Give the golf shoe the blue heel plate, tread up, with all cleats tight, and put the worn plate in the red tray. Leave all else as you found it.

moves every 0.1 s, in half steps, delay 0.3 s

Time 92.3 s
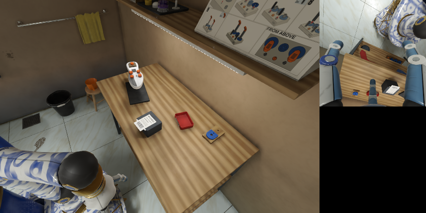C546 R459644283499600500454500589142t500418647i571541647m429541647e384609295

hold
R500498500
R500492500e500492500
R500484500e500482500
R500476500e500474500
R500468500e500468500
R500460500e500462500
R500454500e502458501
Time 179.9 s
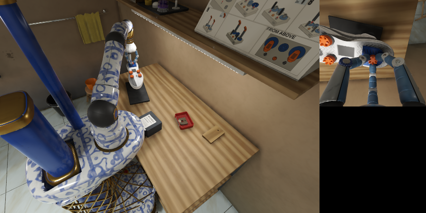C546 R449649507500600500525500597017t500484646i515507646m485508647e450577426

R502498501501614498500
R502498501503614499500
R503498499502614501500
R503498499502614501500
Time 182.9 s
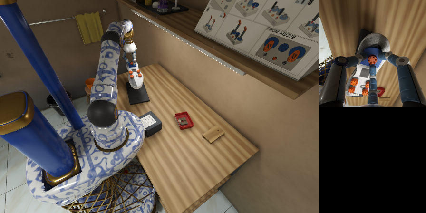C546 R449649508500600500595500531033t500476646i521512647m479513647e446577426

R502500501498388499500
R500500500498390499500
R501500498498390499500
R500500500498388499500
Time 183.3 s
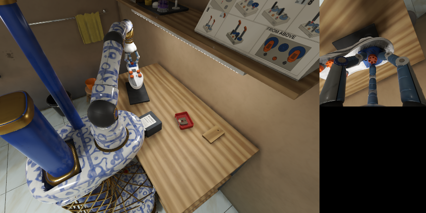C546 R449649508500600500541500591033t500476646i521512647m479512647e449577426

R500500500497388501500
R500500500497390501500
R500500500500390500500
R501500498500388500500
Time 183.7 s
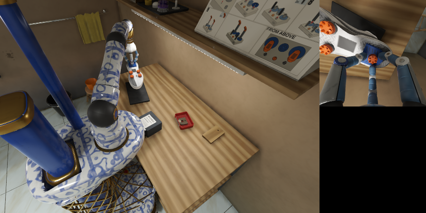C546 R449649507500600500460500592033t500476646i521512647m479512647e452578427

R501500498498388499500
R500500500498390499500
R500500500500390500500
R500500500500388500500
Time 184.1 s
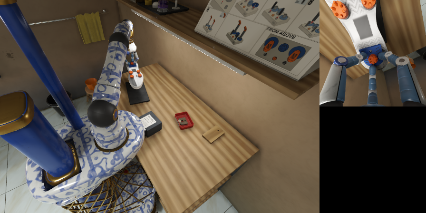C546 R449649507500600500405500532033t500476646i521512647m479512647e455578426

R500500500498390499500
R500500500498390499500
R500500500500388500500
R501500498500388500500
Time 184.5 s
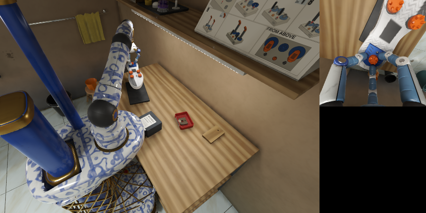C546 R449649508500600500412500452033t500476646i521512647m479512647e457580427

R500500500500396500500
R498500499500436500500
R500500500500478500500
hold
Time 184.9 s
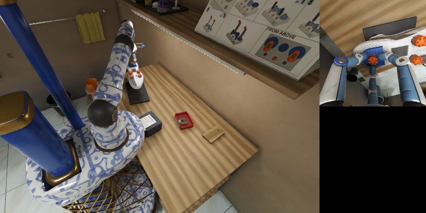C546 R449649508500600500475500403033t500476646i521512647m479512647e459581427

hold
R501498498500500500500t500502500i497499500m502499500
Rt500505500i495498500m504498500
R501496498m504498500
Rt500505500i495497500m504498500
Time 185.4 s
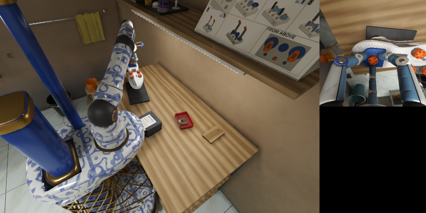C546 R449649508500600500485500401033t500476646i521512647m479512647e459581427

Rt500505500i496497500m504498500
R500500500t500505500i496497500m505498500
Rt500501499i499499499m502499499
R500500500500508500500t500506497i490494495m510494495
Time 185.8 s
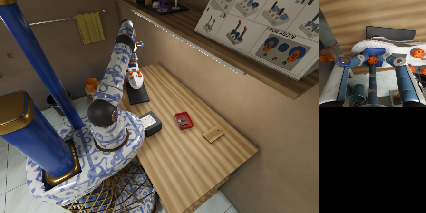C546 R449649507500600500485500401022t500482646i516509647m483510647e460580427

R500500500501546498500t500513493i482490489m518490489
R500500500501588498500t500518491i477487485m523487485
R500500500502608501500
R500500500502612501500m521487486
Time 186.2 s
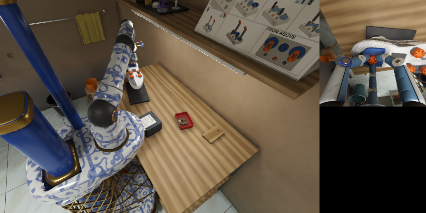C546 R449649507500600500478500402018t500483646i514508647m484509647e459580427

R500500500502612501500i478489486
R500500500502614501500
R500500500502612501500
R501500503500612500500
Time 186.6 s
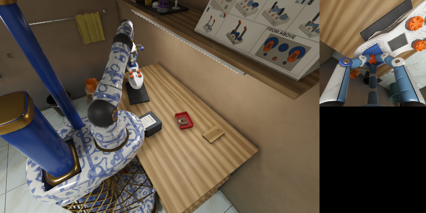C546 R449649507500600500415500447016t500485646i514507646m485509646e457579426

R501500503500612500500
R501500503502614501500
R502500501502614501500
R502500501503612499500
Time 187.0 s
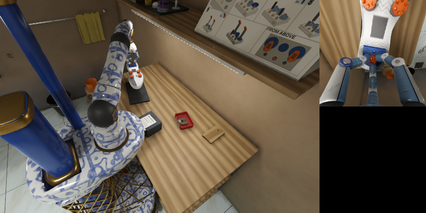C546 R449649507500600499404500528016t500485646i514507646m486509646e454579427

R501498503503612499500
R504498502502612501500i477490486m520486487
R504498502502612501500
R504498502500612500500
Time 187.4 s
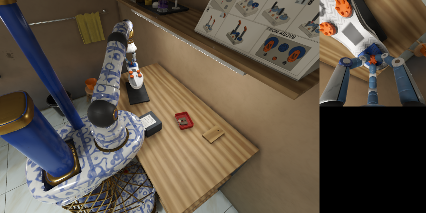C546 R449649507500600500457500590016t500485646i514507646m486509646e451577426

R504498502500614500500
R504498502503614499500
R503498499503612499500
R503498499503612499500
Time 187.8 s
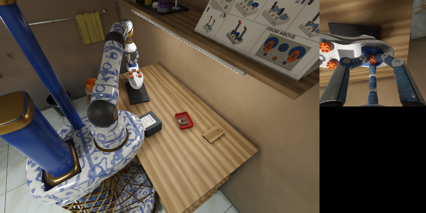C546 R449649507499600499538501592016t500484646i513507646m485508646e449578427

R503498499500612500500
R503498499500612500500
R503498499502612501500
R501498498503614499500
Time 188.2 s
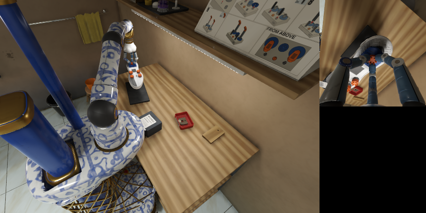C546 R449649508500600500594500533016t500484646i513508646m485508646e446577427

R501498498500612500500
R501498498500612500500
R501498498502612501500
R500498500503604499500
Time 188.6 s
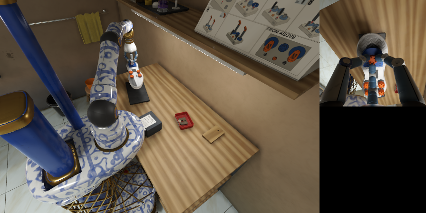C546 R449649508500600500588500452016t500484646i513508646m485508646e443578427

R500498500500566500500
R498498499500524500500t500516491i479489487m522489487
hold
hold
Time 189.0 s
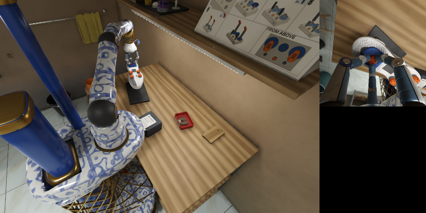C546 R449649508500600500529500404016t500484646i512508646m485508646e441578427

R500498500500498500500t500512493i484491490m516491490
R500498500500496500500t500504498i494497497m506497497
R500498500500494500500t500499500i501500500m499500500
R498496499500484500500t500499500i501500500
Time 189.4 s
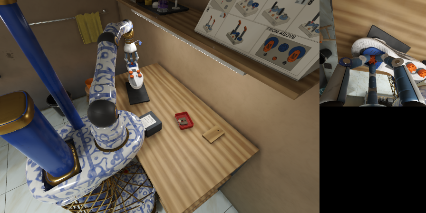C546 R449649508500600500525500403016t500485646i513508646m485508646e441578427

R498498499500448500500t500498500i501500500m499501500
R500498500500412500500t500498500i501500500m499501500
R500498500498394499500t500494500i505502499m496503500
R500500500498390499500i506503499m496503500
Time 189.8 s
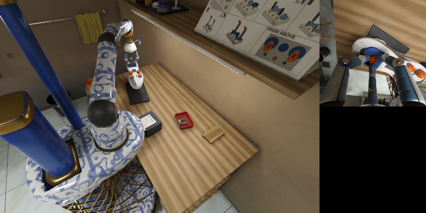C546 R449649508500600500535500406020t500483646i515510647m483508646e442578427

R501502498500390500500i505502500m497502500
R501500498500390500500
R501498498498390499500m500501500
R500500500498392499500
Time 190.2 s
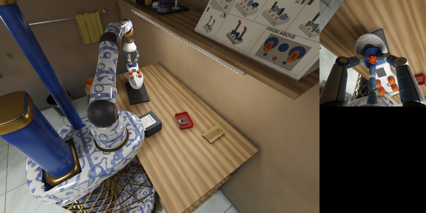C546 R449649508500600499591500459030t500477646i519512646m480511646e444578427

R500502500500392500500
R500500500500390500500
R500500500498390499500
R503500499498390499500
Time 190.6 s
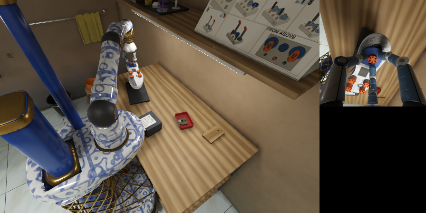C546 R449649507500600500592500538032t500476646i521512646m479512646e447577426

R501500498498390499500
R500498500498398499500
R500500500500436500500
hold
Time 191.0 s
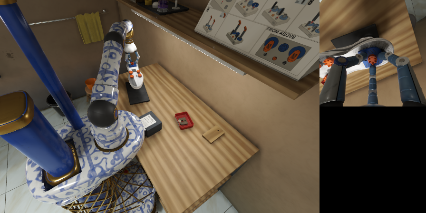C546 R449649507500600500535500594032t500476646i521512646m479512646e450577426

hold
hold
R498500499498500499500t500502500i498499500m502499500
R499500497t500504500i496498500m504498500
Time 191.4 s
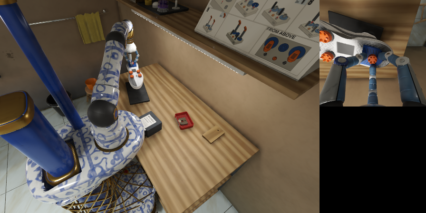C546 R449649507500600500497500600032t500476646i521512646m479512646e451577426

hold
Rt500504500i496498500m504497500
Rt500504500i496498500m504497500
Ri496498500m504497500
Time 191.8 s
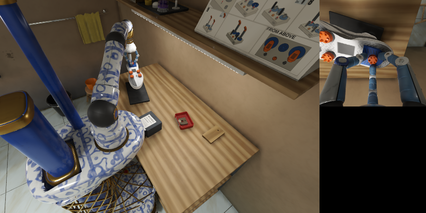C546 R449649507500600500497500600027t500479646i519511647m482511647e450577426

Rt500499501i499500500m501500500
R498498499502506501500t500508496i488493493m512493493
R498500499502542501500t500518491i477487485m523487485
R501500498500580500500t500524486i471483478m530483477
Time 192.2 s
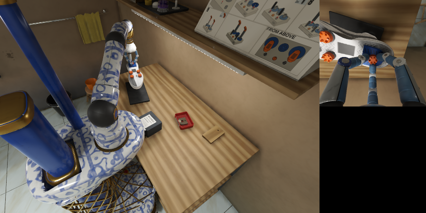C546 R449649507500600500497500600020t500482646i516509647m484509647e450577426

R498498499500598500500m529482478
R498498499502602501500t500521487i471485479m527482478
R498498499502602501500
R498498499502602501500m527481479
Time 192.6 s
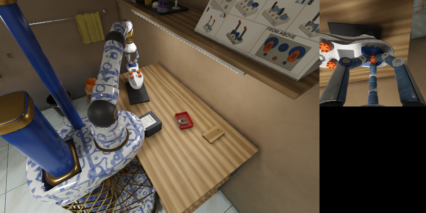C546 R449649507500600500536500593016t500485645i515507646m487509646e449577426

R500498500502602501500
R500498500502602501500
R498498499502602501500
R498498499502600501500
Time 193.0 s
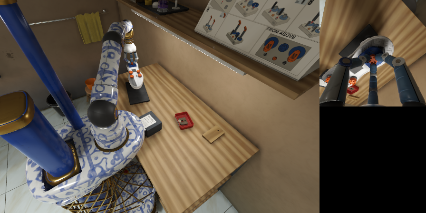C546 R449649507500600500591500543015t500485645i515507646m487509646e446577426

R498498499502594501500i470487479m526481479
R498498499500586500500
R500498500500576500500
R500498500502568501500t500519489i471490481m522481482
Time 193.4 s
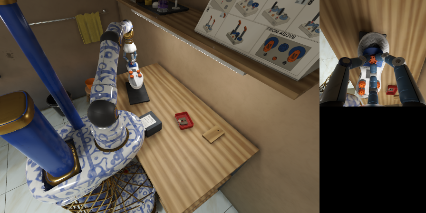C546 R449649507500600500595500470015t500485645i515507646m488509645e444577426

R500498500502560501500t500517490i472491483m520481484
R500498500500554500500t500519489i470491481m521479482
R500498500500548500500t500521487i467490478m523478479
R499498497500544500500i467491478
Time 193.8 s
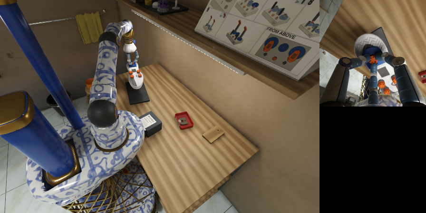C546 R449649507500600500565500424015t500485645i516506646m489510645e442577426

R499498497500540500500m522477479
R501498498500536500500i466493478m521476480
R501498498500530500500
R501498498500526500500t501521487i465495478m520475480
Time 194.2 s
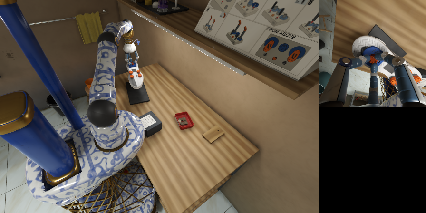C546 R449650507500600499536500407015t500485645i517504645m490510645e441578427

R501498498502522501500
R501498498500520500500t501521487i464496478m519474480
R501498498500518500500
R499496497500516500500t501521487i464497478m518472479
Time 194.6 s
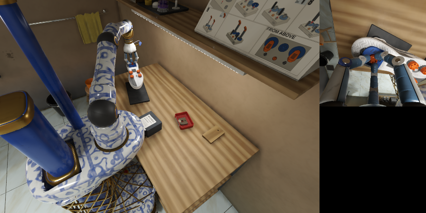C546 R449650507500600500516500401015t500485645i517504645m490511645e440578427

R496496498500510500500t501522487i466499479m519471479
R496498498
hold
Rt501522487i466501480m519469479
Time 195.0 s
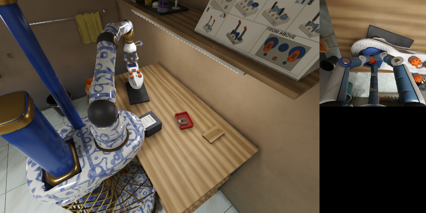C546 R449650507500600500504500400015t500484645i515503645m489511645e440578427

Rt501517491i473498485m517476484
Rt500506497i491499496m506493496
Rt500499500i501500500m499500500
Rt500499500i501501500m499500500
Rt500499500i500502500m498500500
Rt500499500i500502500m497500500
Rt500497500i502503500m496501500
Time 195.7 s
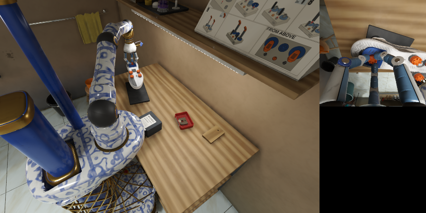C546 R449649507500600500503500400019t500482646i517502645m489513645e440578427

Rt500496499i502503499
Rt500498499i501503499
Rt500501500i500501500
Rt500500501i501502501m497500501
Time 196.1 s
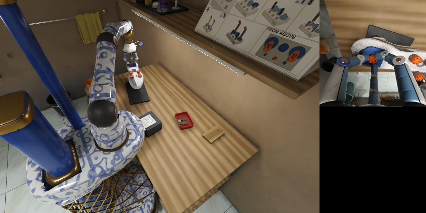C546 R449649507500600500503500400024t500480646i519505646m486513645e440578427

R500498500t500499501i501504501m496499501
Rt500498501i501504501m496499501
R500498500t500498501i501504501
Rm498500500
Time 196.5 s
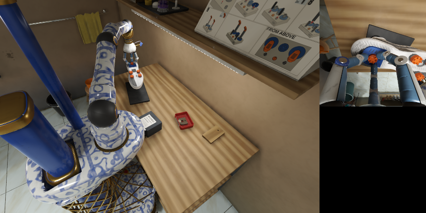C546 R449649507500600500503500400028t500478646i520508646m483513646e440578427

Rt500499500
Rt500499500m499500500
R501496498t500497500i502502500m497501500
R501484498t500492500i507504500m493503500
R498468499t500487500i511507500m488506500
R493448496500488500500t500484500i514508500m485508500
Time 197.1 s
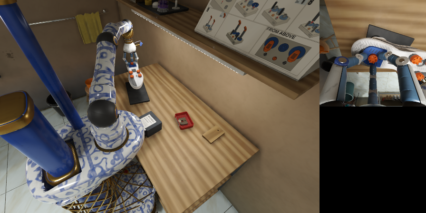C546 R449649507500600500503500400032t500476647i521512647m480513646e440578427

R489432492500470500500t500487500i512507500m487507500
R483426486500448500500t500492500
R479432484498436499500
R482448488498446499500m499501500
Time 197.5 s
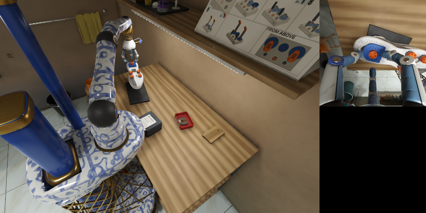C546 R448641507500600500510500400062t500461647i533519647m466519647e440575425

R489466492500464500500
R496484495499482502500
hold
hold
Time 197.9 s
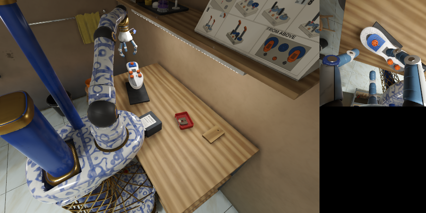C546 R444628504500600500548500412073t500455647i538522647m461522646e440570422

R500500500500500500500
hold
hold
hold
